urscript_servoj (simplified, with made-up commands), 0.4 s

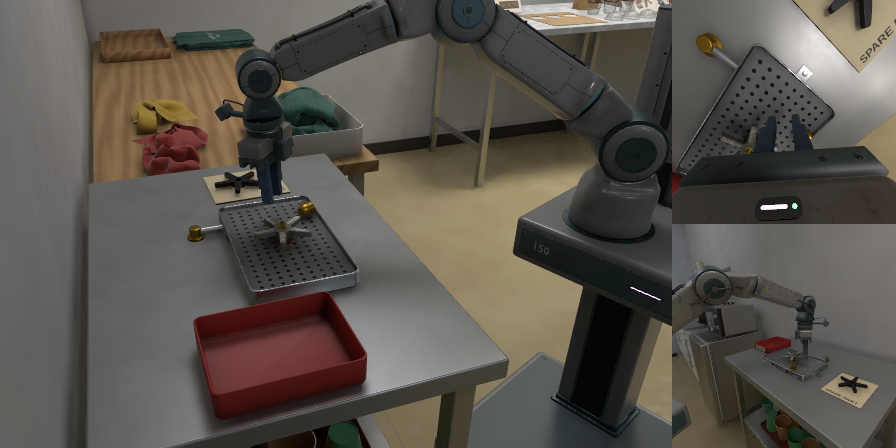R joints 51 51 22 62 -21 74 -142, 539 -423 75, -8 -1 -100, -93 -37 7, 22. Torso joints 480. Camera 1133 405 561, -59 -65 -48, -74 67 0
servoj([0.8958, 0.8845, 0.3837, 1.0895, -0.3593, 1.2835, -2.4712])
rq_move(205)
set_torso([0.480])

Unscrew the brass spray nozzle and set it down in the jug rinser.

servoj([0.7149, 0.9212, 0.1620, 0.9852, -0.3568, 1.5014, -1.8214])
rq_move(184)
